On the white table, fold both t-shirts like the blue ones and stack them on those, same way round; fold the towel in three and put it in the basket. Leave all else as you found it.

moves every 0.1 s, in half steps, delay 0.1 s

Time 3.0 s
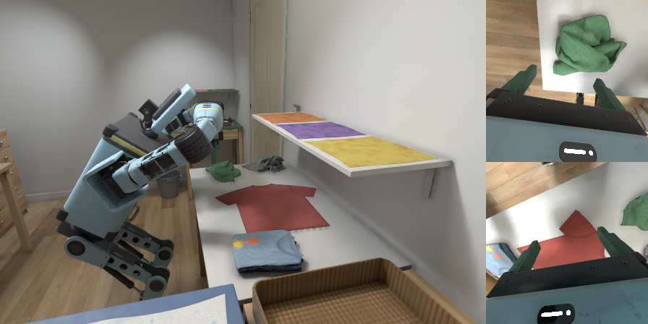C520 R466605543500600499490501599110e458567468 L462617643500600500511500401110e402583688

hold
B500498501
B499493503
B497487506
B496481509
B495475512
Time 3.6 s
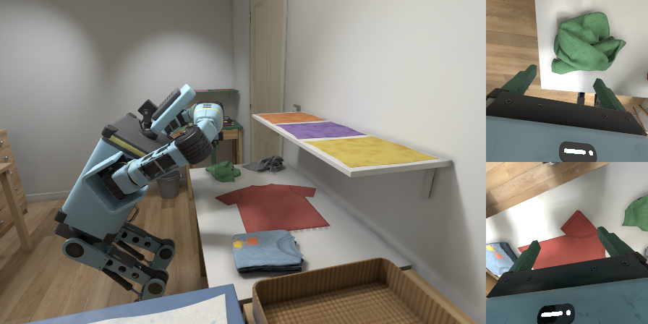C520 R466605540500600499488501599110e459567465 L460617640500600499512500401110e399583683

B494470514
B494468515
B494466516
B494466516
B494467516
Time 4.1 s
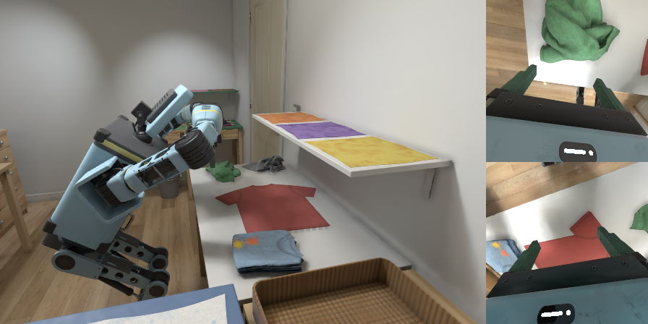C520 R465605528500600499482501598110e463567453 L453617628500600500518500402110e390583667

B494470515
B495474513
B496478510
B497484507
B498491504
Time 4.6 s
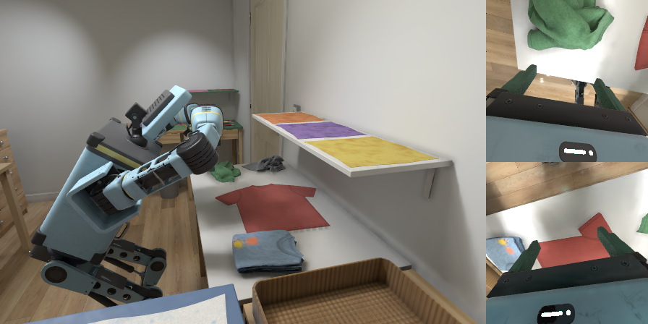C520 R465605519500600500478501598110e466567444 L449617618500600500523500403110e384583655

hold
hold
hold
hold
hold
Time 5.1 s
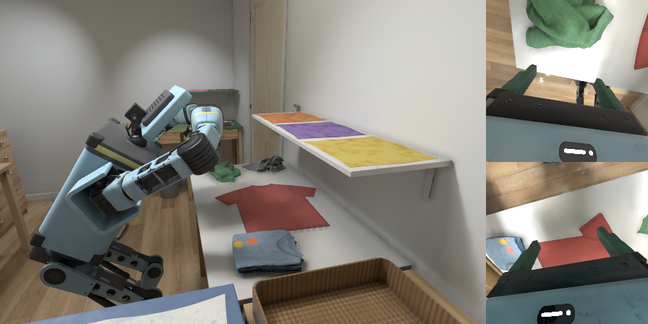C520 R465605519500600499478501597110e466567444 L448617618500600500523500403110e383583654

hold
hold
R505502494500500500497 L503502490500510500497
R510504487500500500494 L507504478500518500494
R512506481 L511506473500522500500
R512506481500502500497 L511506473500524500497
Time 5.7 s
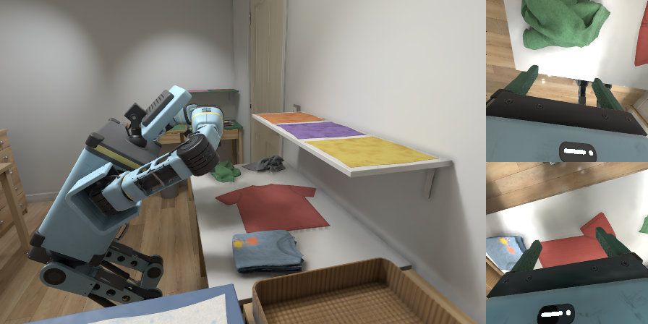C520 R466606517500600499478501597104e466568441 L449617615500600500514500401104e386583653

R512504484 L511506473500524500500
R513504483500500500496 L509506472500526500496
R515506481 L510506470500526500500
R513508480500502500497 L512506469500528500497
R513506480 L513506467500528500500
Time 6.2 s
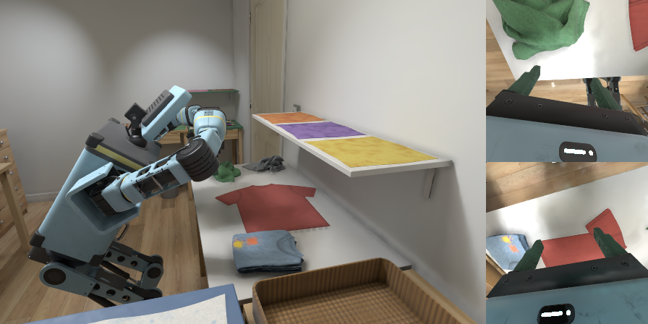C520 R470607512500600499478501598094e466571436 L452619607500600500490500401094e392582651

R516506479500502500496 L511506466500528500496e521490489
R516506479 L511506466500530500500
R516506477500500500496 L513506467500530500496
R517506478 L514508465500530500500
R517508478500502500496 L513508464500532500496
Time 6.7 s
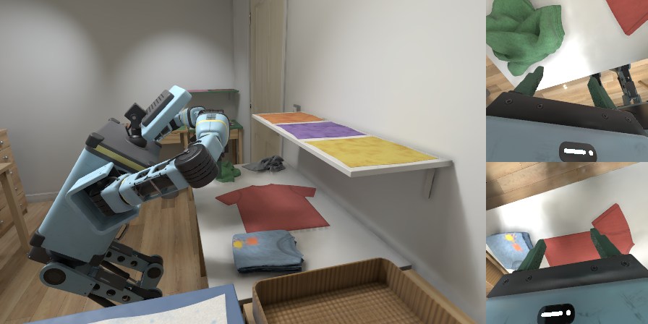C520 R474609506500600500480500598086e466573431 L456621597500600500462500407086e400580647

R516508477e494504478 L513508464500532500500
R516506477500500500496 L513506464498530499496
R517506478500500500500 L514506463498532499500
R517508478500502500495 L514508463500532500495e528494481
R517508478 L514508463500532500500e530494478
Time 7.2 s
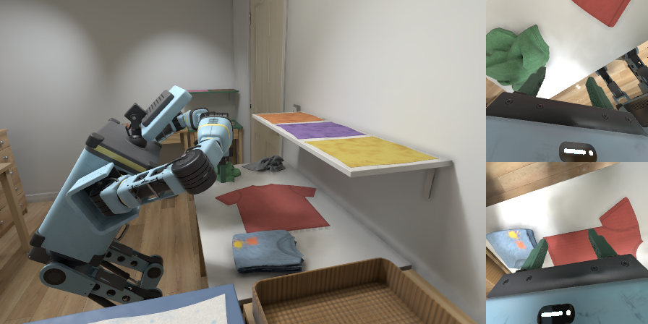C520 R478611500500600500481500598073e465575425 L460623587500600500436500423073e408580642

R516506477500502500496 L514506463500532500496e529498479
R516506477 L513508464500532500500e530500478
R516508477500500500496 L513508464500532500496e528498476
R517506478 L514508463500532500500
R517506478500502500496 L514508463500532500496
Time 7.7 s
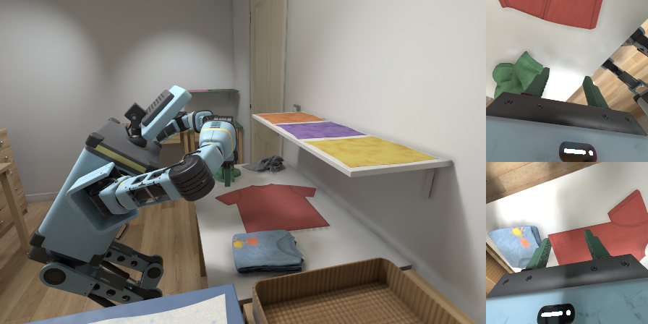C520 R483613493499600500482500598065e464578420 L463625577500600500415500447065e416580636

R517506478 L514506465500530500500
R514508478500502500497 L513506467500530500497
R514508478 L513508467500530500500
R516506479501500498496 L513506467498528499496
R516506479 L511506466498528499500
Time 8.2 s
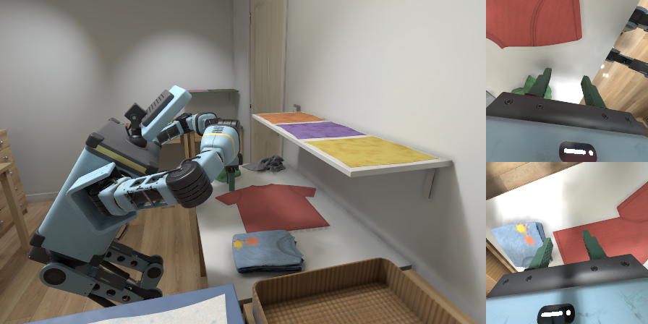C520 R487615487499600500483500599054e463580416 L467627567500600500404500474054e423581629

R513506480500502500497 L512506469500528500497
R513506480 L510506470500526500500
R513506483498500499497 L510506470500526500497e520500475
R512506484 L511506473500526500500e518496473
R512504484500502500497 L510506475500524500497
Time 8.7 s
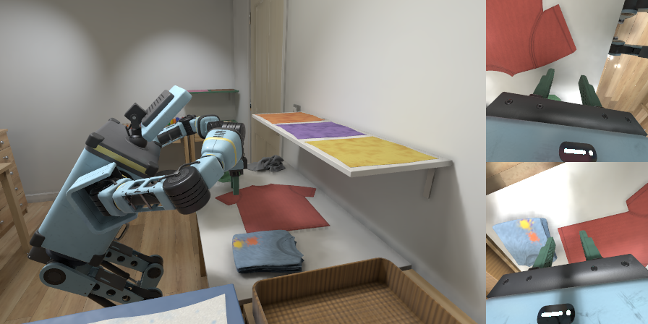C520 R491616482500600500483500599048e462582413 L470629558500600500400500500048e429582622

R512504484 L510506475500522500500
R511504486 L508504476500518500500
R505504491 L504502485500512500500
R501500496
Re497494498 L500500500
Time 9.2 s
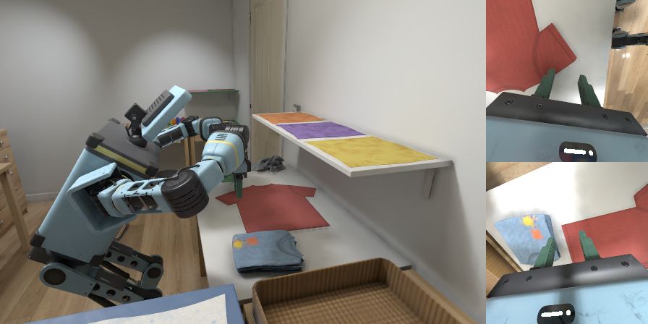C520 R494618478500600500484500599045e461584411 L472630553500600500401499516045e432582619

hold
hold
R511514506502500491500 L503504500500498500500
R523528510503500480500 L504506498
R527538511504500475500 L505510496500498500500
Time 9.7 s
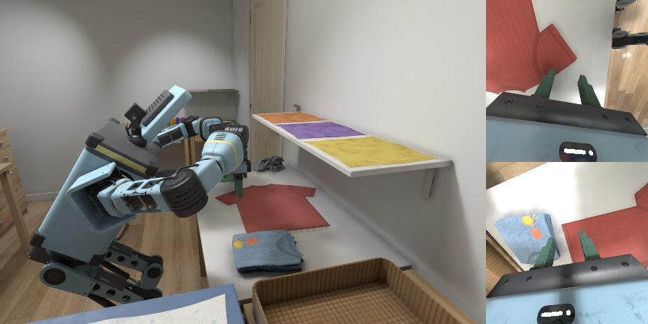C520 R495619479505600501484500599045e461584410 L472630553500600500401500515045e432583618

R527540511505500474497 L506514495500498500497
R525544510505498471500 L506522495500496500500
R524548508504500468500 L505528496
R519550508504500468500 L504532498498498499500
R517550508506498469500e490520480 L504534498498498499500
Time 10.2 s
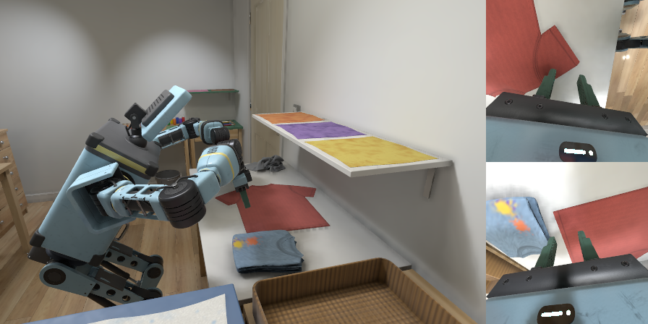C520 R502632482532595505484500599042e460591406 L474636552500600500401500513042e433586618

R514552505506498469500 L503538500500496500500
R510550503505500471500e493516487 L503540500e503512500
R506550502503500477500e496530489 L501540498e500500500
R502548501502500484500e497534490 L500542500500498500500e504518501
R497548498502500491500 L500544500
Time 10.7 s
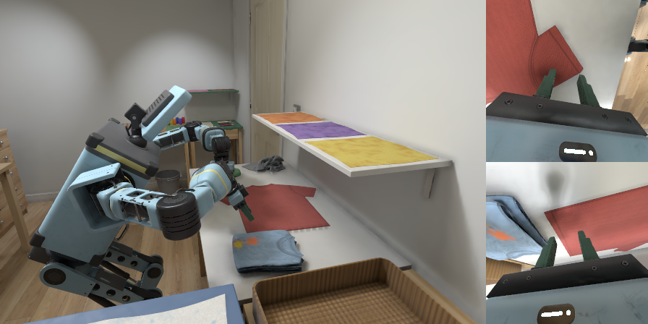C520 R505646483554583509483500599042e458598402 L475647551500600500401500511042e434590618

R494542498 L500544500
R493528499 L500528500
L500508500
R500500500
hold
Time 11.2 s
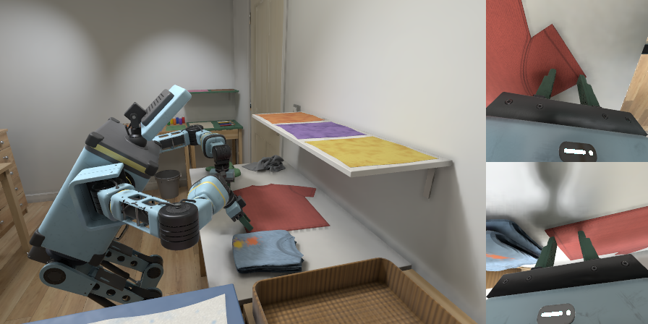C520 R504653483557582510483500599042e458600402 L475654551500600500400500510042e435594618

L500500500
R502502501 L500502500
R504504501 L500504500
R504504501 L500506500
R503504500 L500506500
R502504501 L500506500
R502506501 L500508500
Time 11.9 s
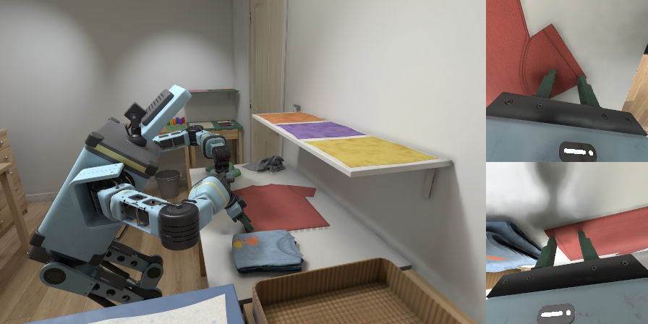C520 R505654483557582510483500599042e458601402 L475656552500600500400500510042e435595618

R502506501 L500508500
R503504500 L500506500
R504504501 L500506500500500500497
R504504501 L500508500
hold
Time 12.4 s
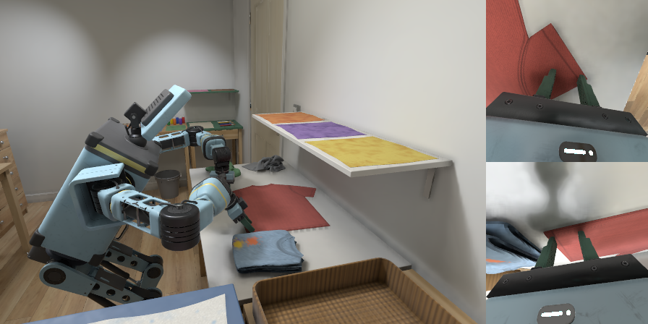C520 R505655483557582510483500599042e459602403 L475657551500600500400500510039e435596618

R500502500500500500497
R500500500500500500496
hold
hold
hold
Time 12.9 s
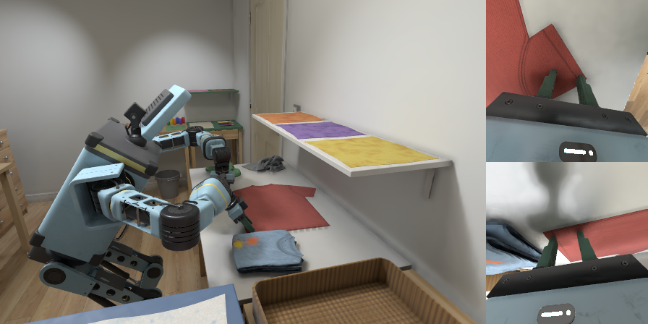C520 R505655483557582510483500599038e459602403 L475657551500600500400500510039e435596618

R503502500
R503504500
R503506500500500500503
R504504501
R504504501
R503506500
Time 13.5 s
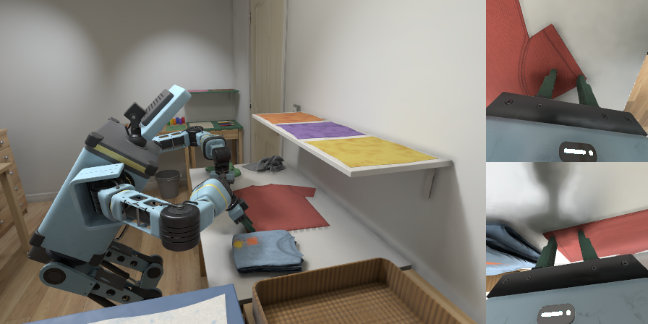C520 R506656483557582510483500599041e459602403 L475657551500600500400500510039e435596618

hold
hold
R502506501499500502494 L500508500500500500496
R502506504
R502508504500500500492 L500508500500500500495
R500508503
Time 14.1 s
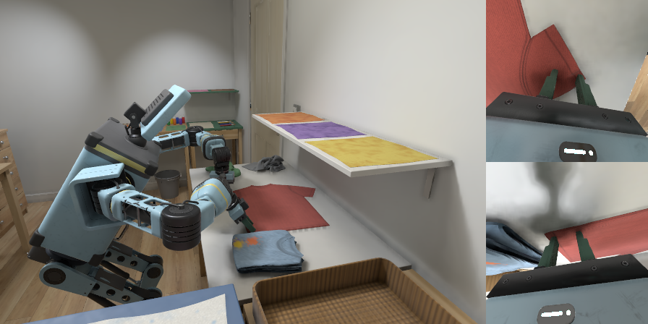C520 R507656484557582510483500599030e459602403 L475657551500600500401500510031e435596618

R499508504500500503496 L500506500500500500496
R501508506
R501508506499500502495 L500508500500500500495
R498508506
R498508506500500500496 L502508501500500500495
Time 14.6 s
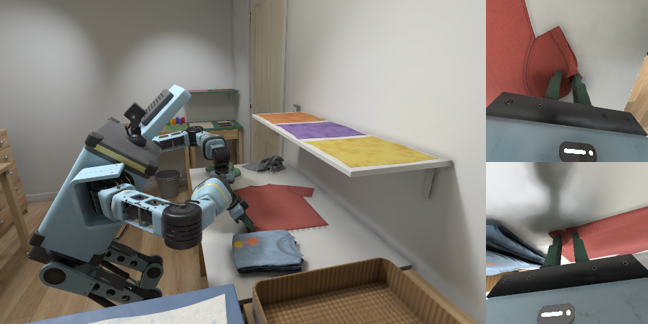C520 R506656485557582509483500599022e460602404 L474657551501600500401501510022e435596618

hold
R499508504500500503496 L500506503502500501496
R501508506
R499508507500498503496 L500508500500500500496
hold
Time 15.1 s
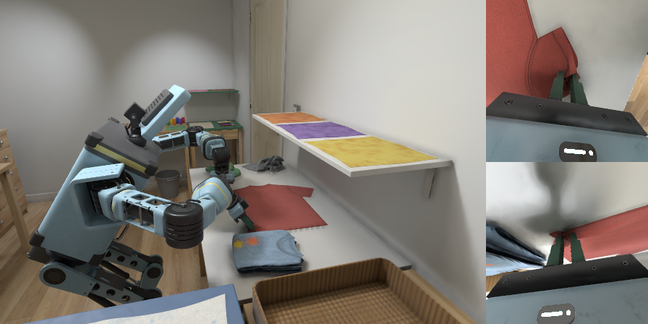C520 R506656486557582510483500599010e461602405 L475657551501600500401501510009e435596618

R499510504500500500497 L500508500500500500497
R499510507
L500508503502500501495
R498510506
hold
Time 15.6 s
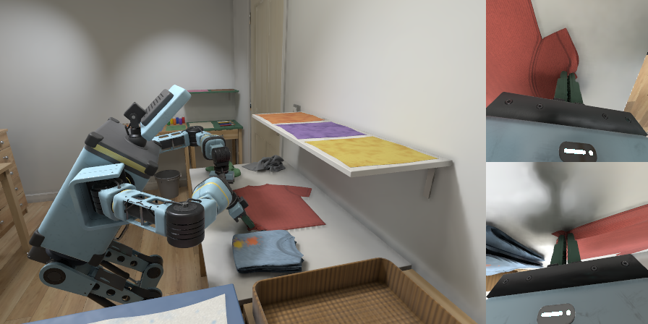C520 R506656487557581510483500599005e461602406 L474657551501600500401501510002e435596618

R499510504
hold
L502506501
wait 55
R499510502500500503495
hold
hold
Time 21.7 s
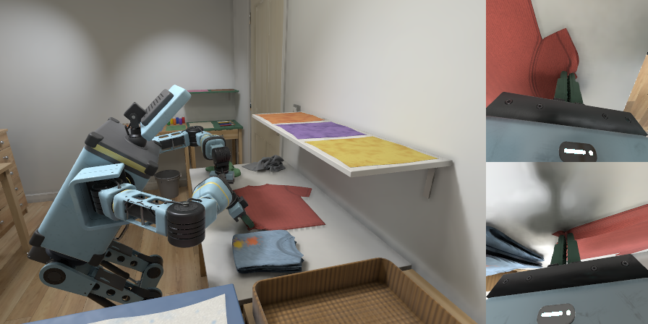C520 R506656488557581510483500599003e462602407 L475657551501600500401500510002e435596618

hold
hold
R493500499499500504500 L494498501499500502500
R487492497498500506500 L488490499
R484490498499500507500 L484490498
R480492497498500509500 L480494497
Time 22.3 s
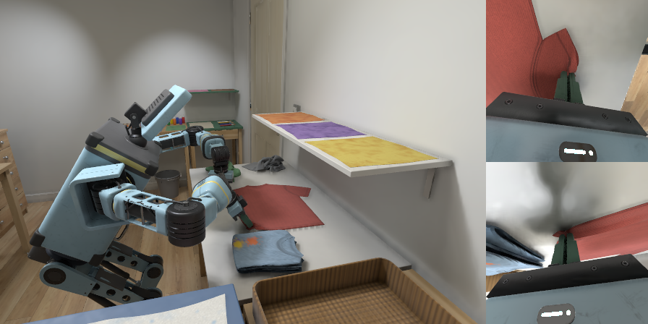C520 R504655488554584510483500599003e461601406 L472655551500600500401500510002e435595619

R474496495498500509500 L475498496
R471498495498500509500 L472498496
R468500496497500510500 L470498497
R465498496499500512500 L468498496
R462498493499500512500 L465500493
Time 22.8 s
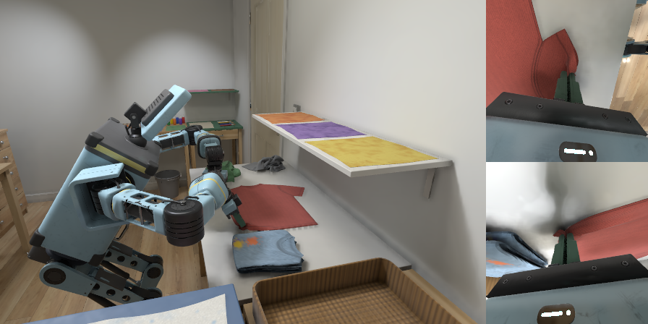C520 R495654486546588508483500599003e460600405 L465655550500600500401500510002e433595621

R458500493499500512500 L462500493
R458500493497500510500 L459500494
R458500493497500510500 L458498493
R455500493497500510500 L458498493e496492505
R455500493498500509500e496492495 L459500494e496488502
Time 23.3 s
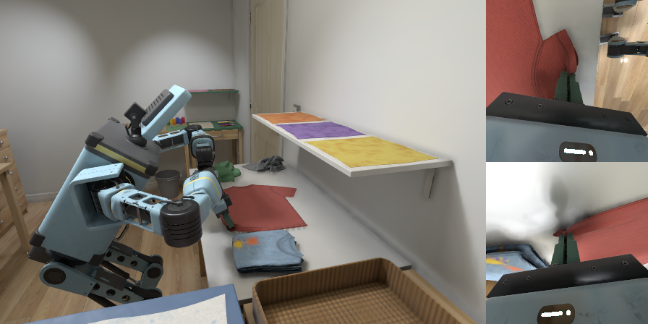C520 R484654484537593506483500599003e459600403 L454654548500600500401500510002e432594622

R456500494498500509500 L459500494
R462500493498500509500 L464500495
R478502496 L478500496
hold
R500500500
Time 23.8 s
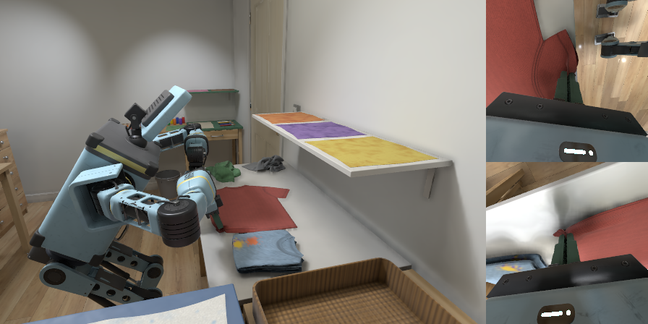C520 R476654483532594506483500599003e458599402 L446654547500600500401500510002e432593623

hold
hold
R503494500499500507500 L504486501499500504500
R503486500497500513500 L507470501498500506500
R504482501498502516500 L510462503499500507500
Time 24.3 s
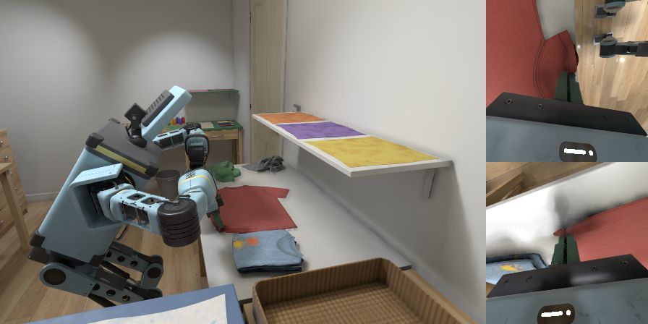C520 R476652483528596505483500599003e458598403 L447651547497600499401498510002e431592623

R506482502497502518500 L515462504499500507500
R506484502498500519500 L519464502499500507500
R509484502498500519500 L522466504498500509500
R513484503497500518500 L528466506498500509500
R515484504497500518500 L535468507499500507500
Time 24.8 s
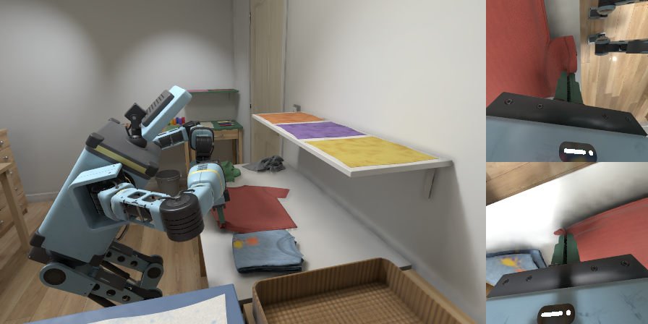C520 R478647483511599502483500599003e460596406 L453641548490599498401490510002e431589622

R516488502497500520500 L539472508499500507500
R519490502497500520500 L542476507498500509500e507488485
R520492503495500519500 L545482507498500509500
R519492505497500518500 L548484510499500507500
R520496503498500519500 L551488509499500507500
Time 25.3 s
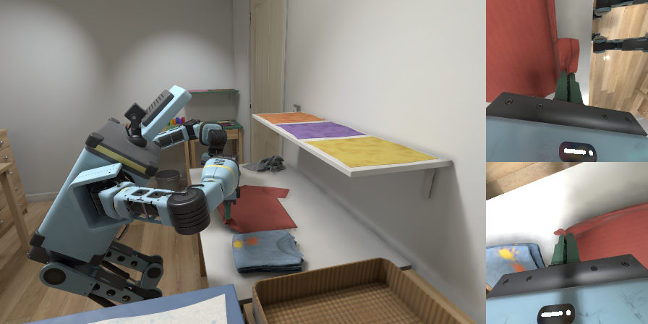C520 R483645484492600499483500599003e464595411 L465635550482598496402483511002e434587618

R522496504497500520500 L551492509499500507500
R522498504495500519500 L551498509499500507500
R522502504495500519500e514496528 L553504510498500509500
R520504503497500518500 L551508509498500509500
R522504504498500519500 L549510508499500507500
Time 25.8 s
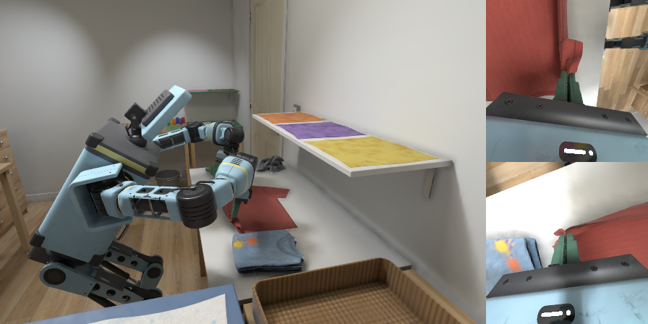C520 R489644485473596496483500599003e468595419 L479634553474596495404474511002e438590610

R520506503497500520500 L548514507499500507500
R519508502495500519500 L547518508499500507500
R518510503495500519500e513502535 L544524509499500507500e515510458
R515514504497500520500e510492536 L538528507499500507500
R513514503498500519500e510492536 L532530504498500506500
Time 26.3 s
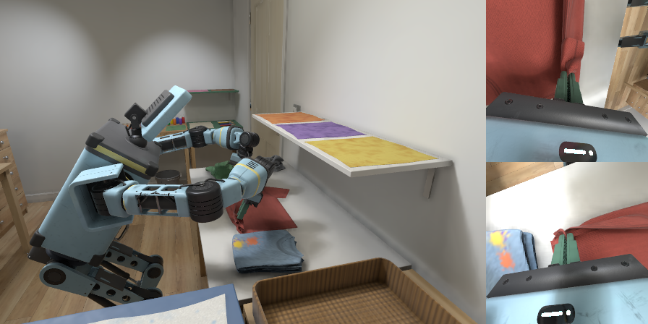C520 R494647486455589493483500599003e472596429 L491640555467594494406467512002e443594598

R512514501497500518500e511494539 L525534504499500507500
R509516502497500518500e510508536 L519536505498500509500
R507516501497500518500e509510535 L516538502498500509500
R504518501497500518500e509506537 L513538503499500507500
R504514501498500516500e507510533 L509532502501500506500
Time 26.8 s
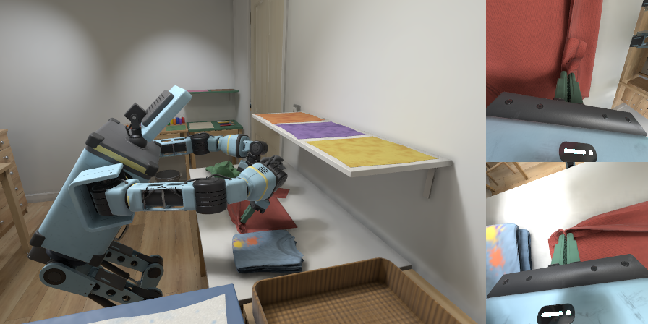C520 R497651487440579490483500599003e474597439 L496650556459591492409460512002e446600587

R503510500498500509500e506506522 L503520502
R500504500e502502507
hold
hold
hold
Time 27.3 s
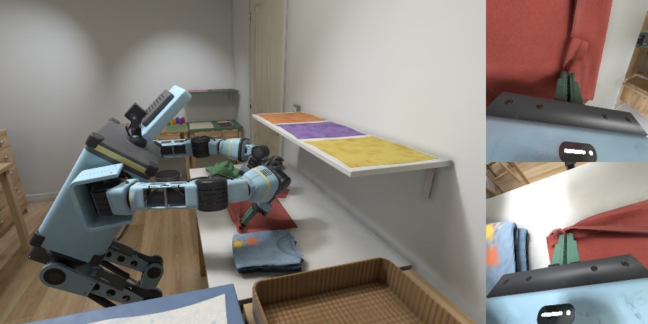C520 R497652487437577490483500599003e474598441 L497652556458591492409459512002e447602586

hold
R500500500499500502510 L503498500500500500510
R500500500500500500516 L506498499500500500516
L506498499
R501500498500500500505 L504496501499500502506
R503498500 L504496501
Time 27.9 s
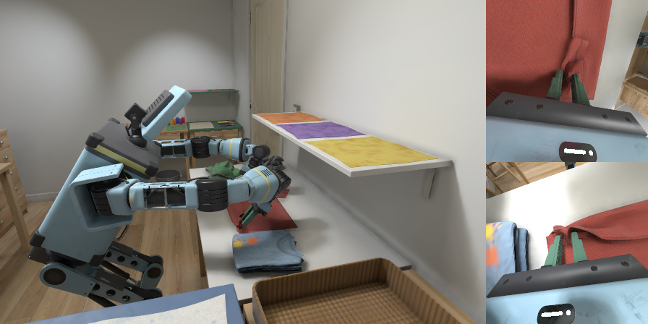C520 R497652487437577490483500599024e475598441 L498652556458590492410459512024e447602583

R503498500500500500506 L504496501500500500505
R504496501 L504496501
R506496502500500500505 L504494501500500500505
R506494502 L504494501
R506496502
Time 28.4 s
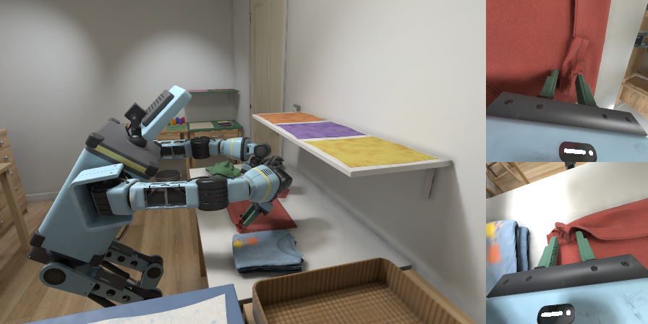C520 R498651487437577489483500599035e475598443 L499650557458590492410459512034e447601579

R504496501 L500498500
L500498500
R500500500
hold
R500500500501500498500 L502500501501500498500
